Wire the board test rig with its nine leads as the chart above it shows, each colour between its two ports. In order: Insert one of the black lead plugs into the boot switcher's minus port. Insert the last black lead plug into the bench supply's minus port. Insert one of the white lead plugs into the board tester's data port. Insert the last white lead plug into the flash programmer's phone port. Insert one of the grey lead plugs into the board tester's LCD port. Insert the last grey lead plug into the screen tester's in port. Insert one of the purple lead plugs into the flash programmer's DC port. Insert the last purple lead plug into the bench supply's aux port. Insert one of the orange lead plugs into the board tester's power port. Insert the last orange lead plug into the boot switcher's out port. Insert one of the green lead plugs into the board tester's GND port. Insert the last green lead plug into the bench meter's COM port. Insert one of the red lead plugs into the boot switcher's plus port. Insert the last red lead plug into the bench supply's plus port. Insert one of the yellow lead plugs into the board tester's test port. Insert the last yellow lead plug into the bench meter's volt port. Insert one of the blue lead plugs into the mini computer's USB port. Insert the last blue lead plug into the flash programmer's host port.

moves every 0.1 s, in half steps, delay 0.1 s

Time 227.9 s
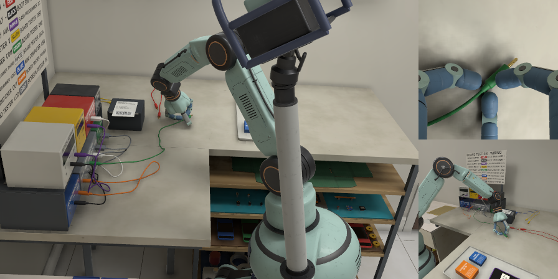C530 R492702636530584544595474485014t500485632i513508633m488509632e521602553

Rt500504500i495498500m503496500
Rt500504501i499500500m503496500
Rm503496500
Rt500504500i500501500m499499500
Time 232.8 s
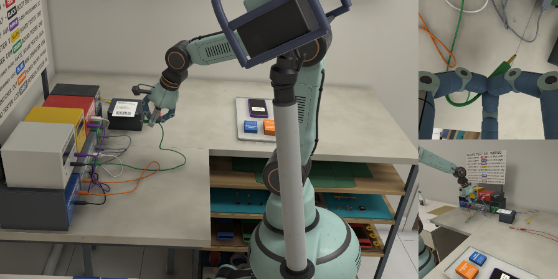C530 R466665554461591514505487599001t500492632i506504629m492507633e568582517

R468480413511454517500
R461484417511456517500
R444494432510458515500
R427506452510464515500
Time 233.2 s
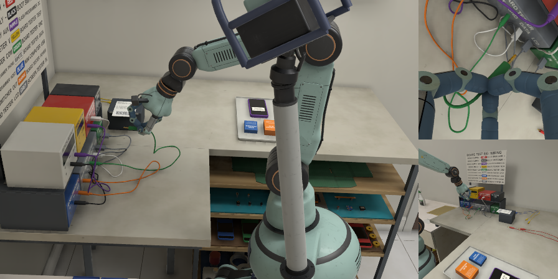C530 R456661536447585506475477594001t500492632i506504629m492507633e572582521

R420516475509472513500
R424520491507480510500
R438516497504490507500
R455514500
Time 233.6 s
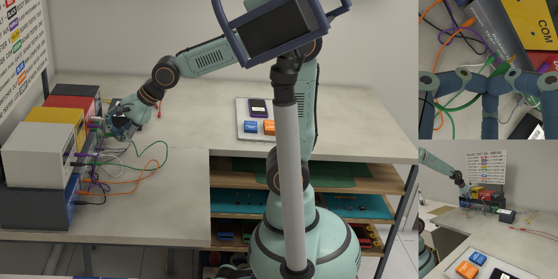C530 R440665533441581503463470588001t500492632i506504629m492507633e559583523

R478508500t500509494i494496496m510491491
R493502499t500507496i496497498m509492493
Ri496497497
Rt500508495
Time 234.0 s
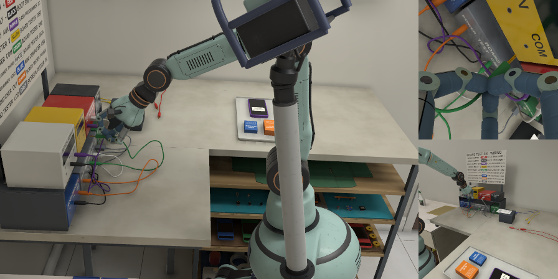C530 R438665533440580502463470588001t500492633i506504630m493507633e556583523

Ri495497497m509492492
R496500500t500509494i494496496m510492491
R488498499
R483496497500502500500m511491491
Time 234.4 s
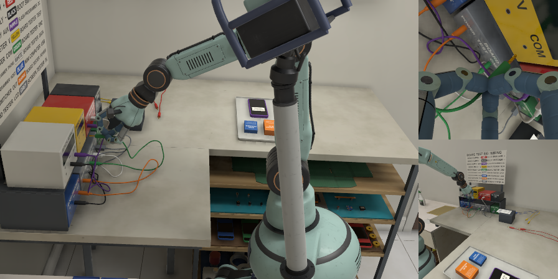C530 R436665533440580502463470588001t500492633i506504630m493507634e555583523

R481496498
R484498499499502503500
R492502502
R497504504
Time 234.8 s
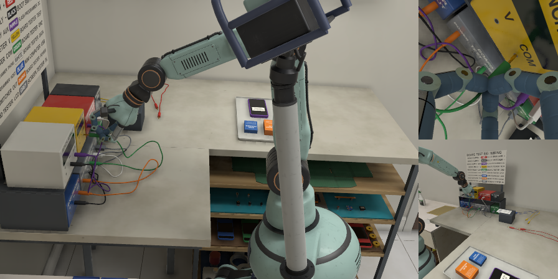C530 R433665533439580503464470588001t500492633i506504630m493507634e552583524

R497504504
R495504503
R494502501
R495500498
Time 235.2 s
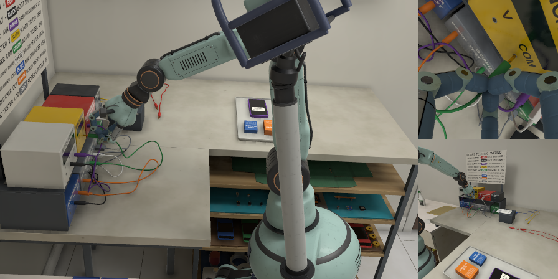C530 R432666533439580503464470588001t500492633i506504630m493507634e551584524

R495498498
R495498498t500510493i493496494m511491489
Rt500511492i492495493m513490488
Rt500512491i490494492m514489487
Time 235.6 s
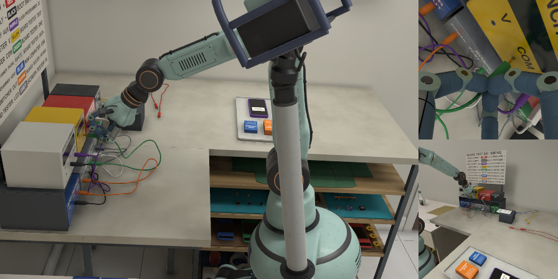C530 R432665533440580503464470588000t500492633i506504630m493507634e551584524

Rm515489486
hold
R494498501t500518485i484490484m521485477
R489498501t500520482i480488479m524483472
R485500501t500521482m525483472
R484500499
R484500499
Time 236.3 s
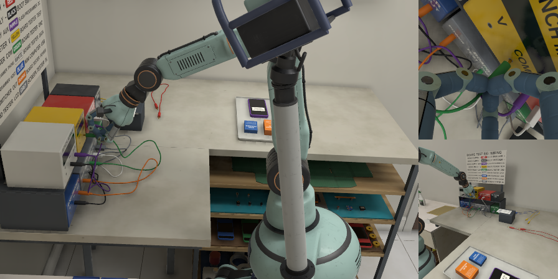C530 R430665533440580503464470588000t500493633i505504630m493507634e549584524

R482500500
R479500502
R478500500
R480500501
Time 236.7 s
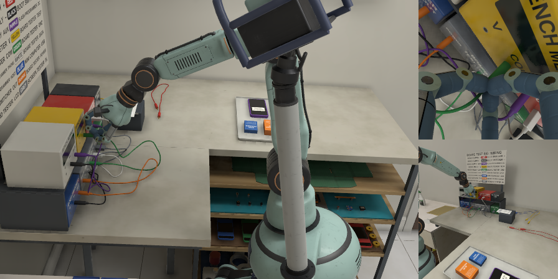C530 R429665533440580503464470588000t500493633i505504630m493507634e547584524

hold
hold
R489500501t500520482i481488480m524483472
R498500501t500511489i489493488m516488482
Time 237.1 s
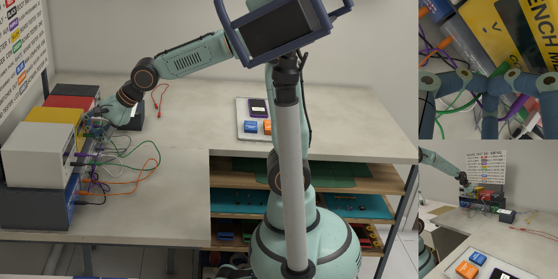C530 R429665533440580503464470588000t500493633i505504630m493507634e547584524

Rt500496497i504501499m499498494
R500500500t500485500i514507503m488504499
R504500498t500483501i515508504m486506500
R511498499i513507504m487506502
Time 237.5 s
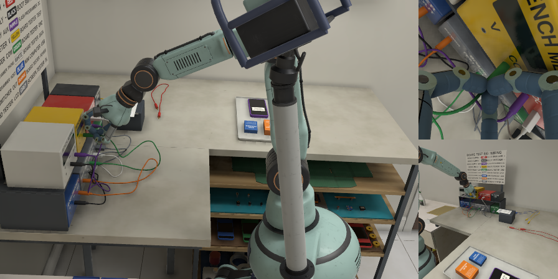C530 R429665533439580503464470588014t500484632i512507630m487508631e548584524

R523488502t500496500i506503501m494503501
R538478504501502497500m499501500
R555472520498508496500
R563474540497514495500
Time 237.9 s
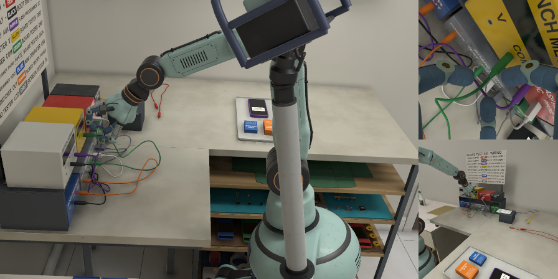C530 R435662534440580504465470589032t500476632i521511632m479512632e557583523

R552494568497518495500
R534514590498522492500
R526524601498526492500
R525524604498528492500
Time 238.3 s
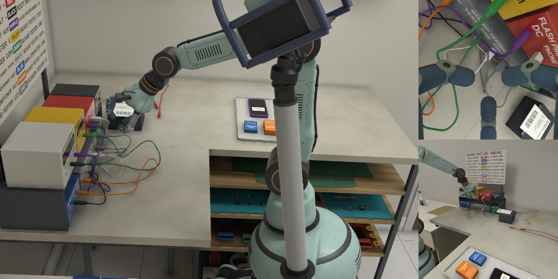C530 R446662550445583510478473594032t500476632i521511632m479512632e560582520

R528524605498530492500
R526524606499532494500
R525526604500532496500
R525524604500532496500
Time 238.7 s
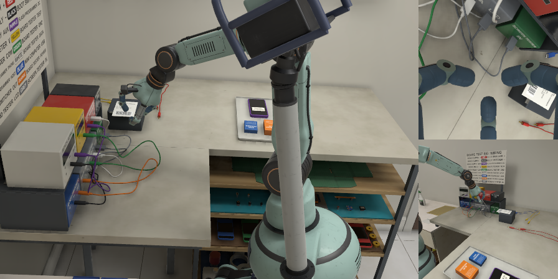C530 R452667573452585520498476597032t500476632i521511632m479512632e553583521

R528526605502534495500
R527526603503534496500
R525524604504534498500
R525524604504534500500
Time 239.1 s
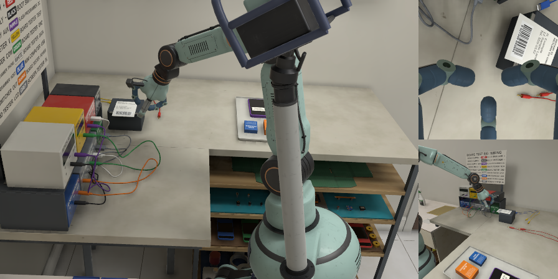C530 R458672596460586531521476595032t500476632i521511632m479512632e545585527

R525524604504532500500
R527526603504530500500
R527526607505528502500
R524526602505524502500
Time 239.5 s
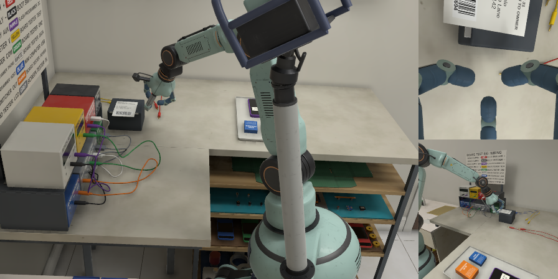C530 R464678619468586541542474587032t500476632i521511632m479512632e537589536

R522528585505520502500
R517534565505516502500
R510536538503510501500
R503534514503506501500
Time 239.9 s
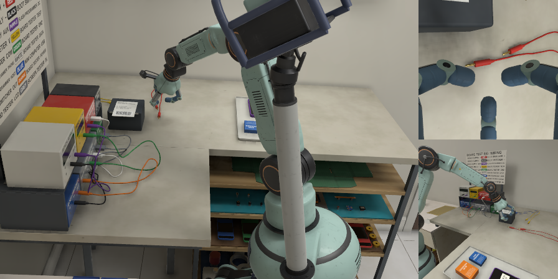C530 R469684635473584547554473580032t500476632i521511632m479512632e532593544

R501520502
R499508498
hold
hold
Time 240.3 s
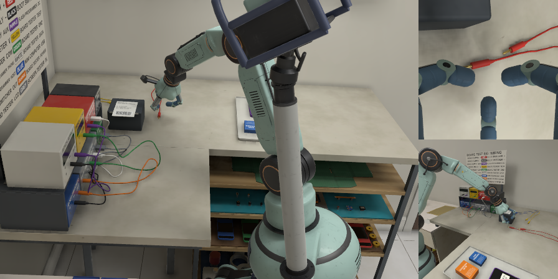C530 R469688636474584548555473579032t500476632i521511632m479512632e531593545

R494518510500502500500
R487536520
R485544523500504500500
R487542520500504500500
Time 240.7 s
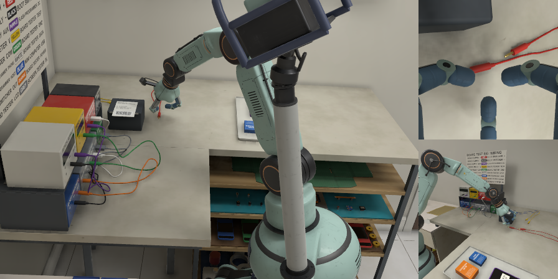C530 R467693639474584548556473578032t500476632i521511632m479512632e528597549

R491536513
R496530509
R498524505
R500520504
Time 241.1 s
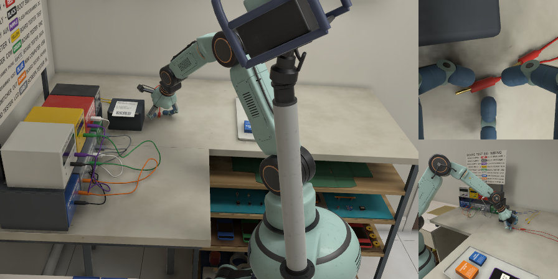C530 R465701642475584548557473577032t500476632i521511632m479512632e525600553

R501512502
hold
Rm500499501
Rt500499501
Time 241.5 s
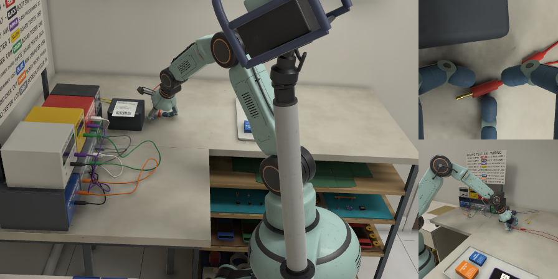C530 R465702642474584548558473577031t500477632i521511632m480513632e524600554

Rt500505501i496498500m503497501
Rm503497500
Ri496498500m504497500
Rt500504500i496498500m504497500
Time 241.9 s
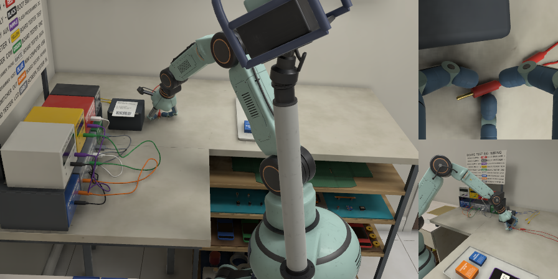C530 R465702642474584548557473577023t500481632i517510632m483510632e524600554

Ri496498500m504497500
Rt500504500i496498500m504497500
Rt500504500i496498500m504497500
Rt500504500i496498500m504497500
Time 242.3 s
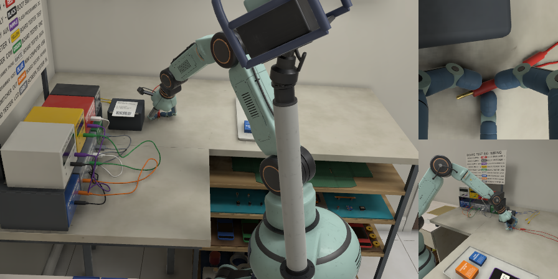C530 R465702642475584548557473577014t500485632i513507633m488508633e524600554

Rt500499500i496498500m499500500
Ri496498500
Rt500500499i499500500m501498499
Rt500504499i497498498m505496498
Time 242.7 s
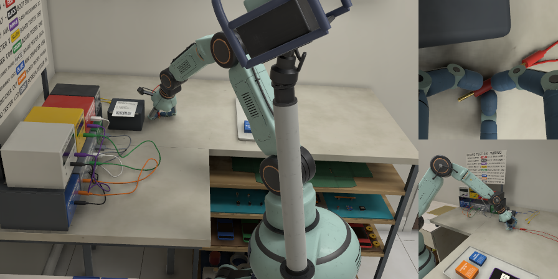C530 R465702642475584548557473577011t500485632i510506633m488508633e524600554

Rt500505498i497498497m506496497
hold
Ri497498498m506496496
Rm506494495
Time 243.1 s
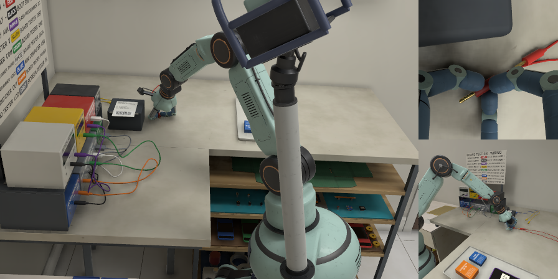C530 R465702642475584548557473577008t500487632i508505630m489508633e524600554

Rt500504498
Rt500505497i497499500m507493494
Ri497499499m508492493
hold
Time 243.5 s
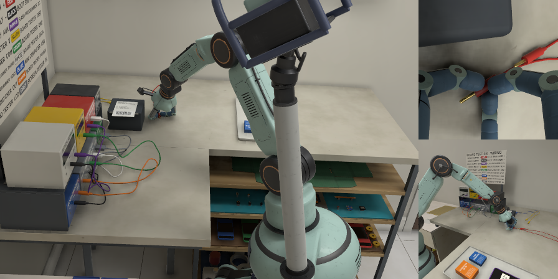C530 R465702642475584548557473577007t500487632i507504630m490508633e524600554

Rt500506496m509491492
hold
hold
R500498500i499499501m508491492
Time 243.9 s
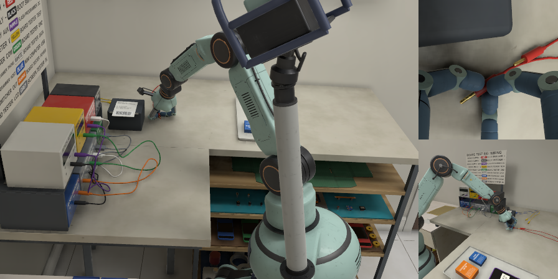C530 R465702642475584548557473577006t500487632i506504629m490508633e524600554

R500492500
R500482500i501500502m507491492
R500474500t500505497i502502503m506492493
R500468500m506491493
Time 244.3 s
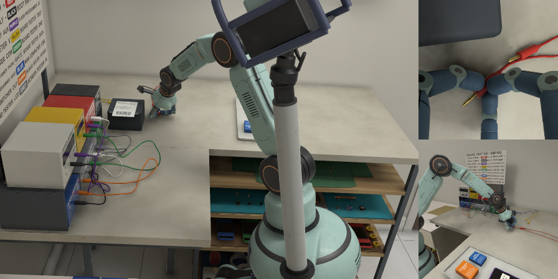C530 R465699642475584548557473577006t500487632i507504630m490507633e525599553

R500464500
R500462500t500505496
R500466500
R500480500
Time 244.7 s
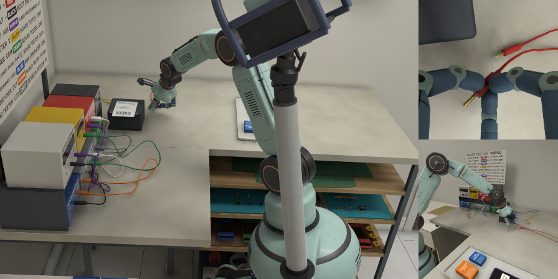C530 R465691642475584548557473577008t500487632i508505632m490507633e528597550

hold
hold
R500478500
R501456497500502500500
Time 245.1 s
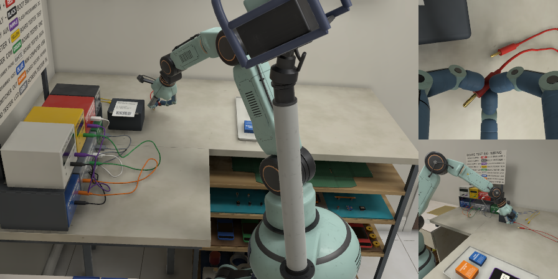C530 R465689642475584548557473577008t500487632i508505632m490507633e528596549

R510450479500506500500
R520458459500508500500
R529484436499512498500
R535510422497514499500i500499500
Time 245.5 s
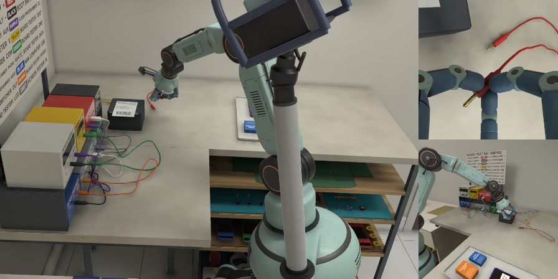C530 R469681633478584550562473573008t500487632i508505632m490507633e534591541

R538522419497514499500
R538524420499516498500t500506496i499498499m507491492
R538526419500516500500t500507495i498498498m508490491
R537526417500516500500i497498498
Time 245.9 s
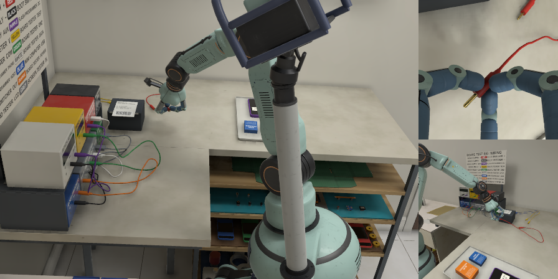C530 R478686615484584552570473566008t500487632i508505632m490507633e541587531

R538528419499516498500
R536532424499514498500i498499499
R526546445498512501500t500507496
R513558469498510501500t500506497i501500501m507491493
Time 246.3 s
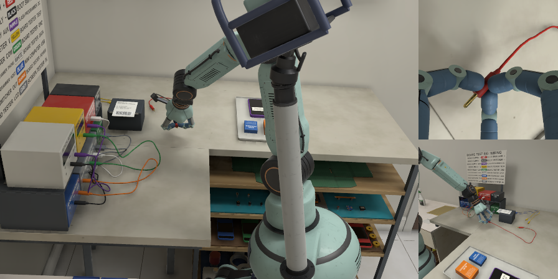C530 R485693600489584554576473558007t500487632i508504631m490507633e546585526

R504556487t500505497m506492494
R500542496i501501501m506492493
R499520498t500506496
R500506500
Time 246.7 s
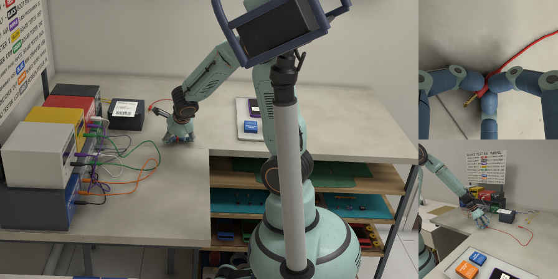C530 R486702598490584554578473557007t500487632i508504631m490507633e541586529

Rm507491493
Rt500507495i499500501m508491492
Rt500506496m506493494
Rt500502499i499500500m502497498
Rt500499500i501501500m499501500
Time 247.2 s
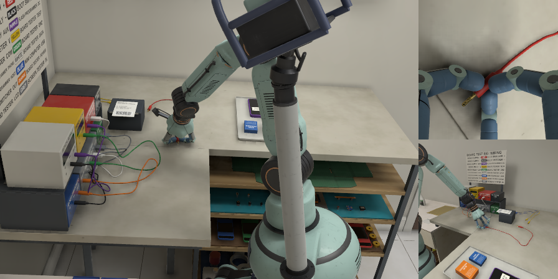C530 R486702598490584554578473557007t500487632i508504630m490507633e541586529

Rt500496500i503502500m497502500
Rt500494500i505503501m495503500
Rt500488502i510506502m489505500
Rt500487502i509505502m488505500
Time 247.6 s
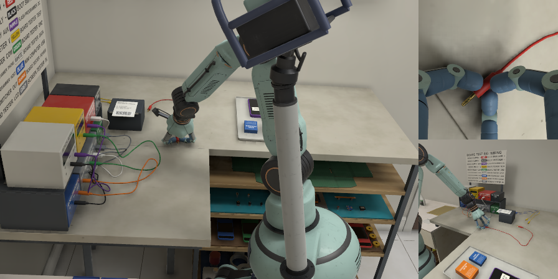C530 R486702598490584553578473557015t500483631i512507631m487509632e541586529

R500502500t500489502i507504501m489504500
Rt500491501
Rm495501500
Rt500494502m496500501
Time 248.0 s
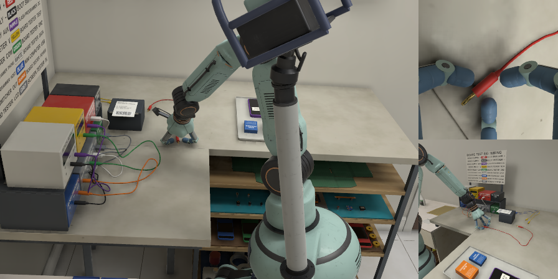C530 R486702598490584553578473557033t500474631i520511632m478514631e541586529

Rt500494502m499499501
Rt500502501i498499499
Rt500511497i488493493m510494495
R498504501t500517492i481489486m518489488
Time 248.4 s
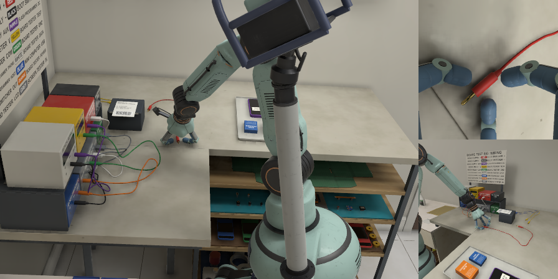C530 R486702598490584553578474557033t500474631i519511632m478513631e541586529

R501496502t500516492i483490487m518489487
R501482502t500493505i510506507m494503506
R500468500t500488507
R500464500t500489506i514509509
